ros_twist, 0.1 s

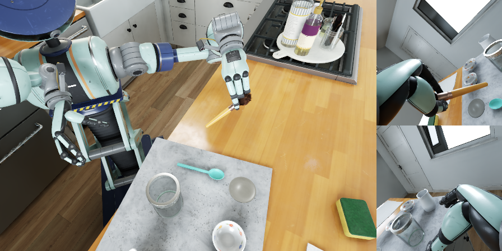R 392 76 1104, 47 68 -57, 82 -57 -1, 96, tips 15 -12 123, 21 104 125, 4 106 126, -13 107 122. L 425 469 1143, 49 7 -87, -84 32 -44, 6, tips 16 -31 124, 16 -58 125, 7 -45 63, -10 -42 56. Camera 770 257 1550, -61 13 -78, 28 96 -6

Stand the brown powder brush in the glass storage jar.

right_twist: {linear: {x: 0.000, y: 0.000, z: 0.000}, angular: {x: 0.00, y: 0.00, z: 0.00}}
right_gripper: {position: 0.096}
right_thumb: {thumb_x: 0.000, thumb_y: 0.000, thumb_z: 0.000}
right_index: {index_x: 0.000, index_y: 0.000, index_z: 0.000}
right_middle: {middle_x: 0.000, middle_y: 0.000, middle_z: 0.000}
right_ring: {ring_x: 0.000, ring_y: 0.000, ring_z: 0.000}
left_twist: {linear: {x: 0.112, y: -0.204, z: 0.062}, angular: {x: 0.63, y: -0.25, z: -0.91}}
left_gripper: {position: 0.000}
left_thumb: {thumb_x: 0.000, thumb_y: 0.000, thumb_z: 0.000}
left_index: {index_x: 0.000, index_y: 0.000, index_z: 0.000}
left_middle: {middle_x: 0.000, middle_y: 0.000, middle_z: 0.000}
left_ring: {ring_x: 0.000, ring_y: 0.000, ring_z: 0.000}
